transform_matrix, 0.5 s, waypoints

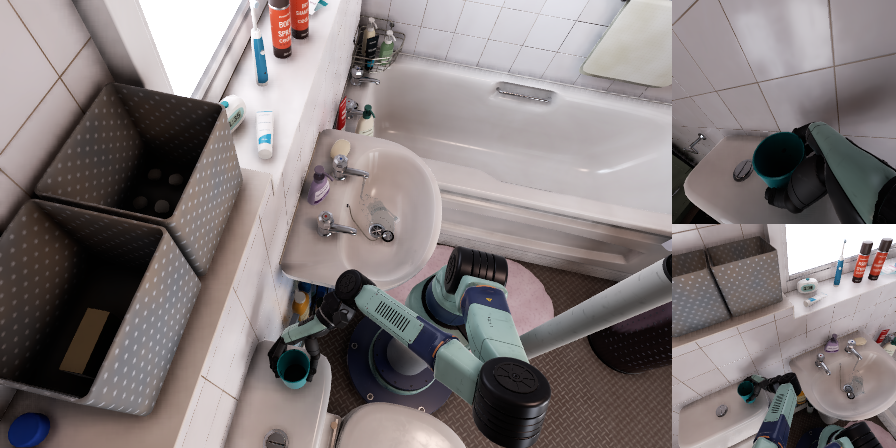R 70 469 899, -62 53 -58, 65 76 -1, 54, tips 16 11 124, 21 79 125, 4 82 125, -13 80 121, -27 76 109. Camera -80 515 1880, 38 -30 -88, -54 -84 5
matrix: -0.434 0.653 -0.621 0.070 0.380 0.757 0.531 0.469 0.817 -0.005 -0.577 0.899; gripper: 0.054; thumb: 0.016 0.011 0.124; index: 0.021 0.079 0.125; middle: 0.004 0.082 0.125; ring: -0.013 0.080 0.121; little: -0.027 0.076 0.109

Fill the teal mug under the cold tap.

matrix: -0.389 0.734 -0.556 0.143 0.427 0.679 0.598 0.398 0.816 -0.005 -0.578 0.949; gripper: 0.040; thumb: 0.015 0.042 0.118; index: 0.021 0.062 0.122; middle: 0.005 0.068 0.122; ring: -0.012 0.075 0.121
